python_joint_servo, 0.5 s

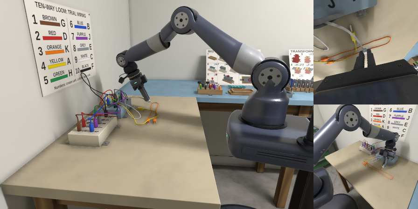R joints 8 64 48 -14 91 -21, 580 -121 60, -41 -18 -89, 30 -95 6, 11. Torso joints 535. Base. Camera 193 771 349, 33 -89 -32, -94 -35 -1
arm.servo_j([0.132, 1.121, 0.834, -0.236, 1.587, -0.374])
arm.gripper.move(0.011)
torso.move(0.535)
base.move(0.000, 0.000, 0.000)

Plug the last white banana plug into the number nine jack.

arm.servo_j([-0.078, 0.769, 1.314, -0.393, 1.082, 0.149])
arm.gripper.move(0.000)
